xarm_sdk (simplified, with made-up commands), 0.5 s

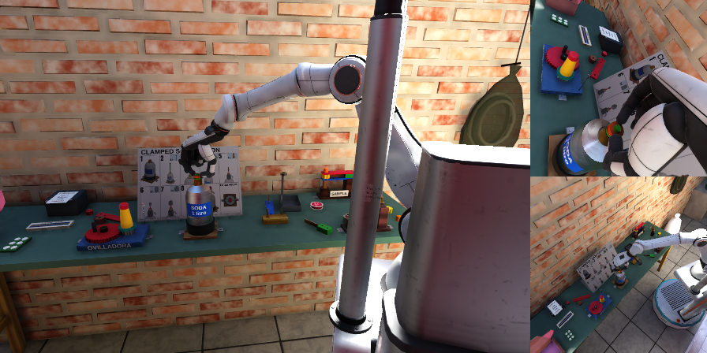R 341 698 218, 2 5 -100, 21 98 6, 10, tips 24 42 155, 25 85 157, 9 62 100, -14 58 89, -30 56 81. Base. Camera -590 208 586, 91 24 -33, 25 -97 1
arm.set_servo_cartesian([341.2, 697.7, 218.4, 176.7, 0.6, 168.1])
arm.set_gripper_position(63)
arm.move_thumb(24.2, 41.9, 154.6)
arm.move_index(25.1, 85.1, 157.0)
arm.move_middle(9.0, 61.5, 99.9)
arm.move_ring(-13.9, 58.0, 89.3)
arm.move_little(-30.4, 55.8, 80.7)
base.move(0.0, 0.0, 0.0)

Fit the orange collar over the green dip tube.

arm.set_servo_cartesian([341.2, 697.7, 218.2, 176.7, 0.6, 168.1])
arm.set_gripper_position(339)
arm.move_thumb(22.2, 7.8, 178.2)
arm.move_index(18.9, 133.8, 179.3)
arm.move_middle(9.0, 61.5, 102.9)
arm.move_ring(-13.8, 57.0, 90.8)
arm.move_little(-29.4, 56.7, 80.7)
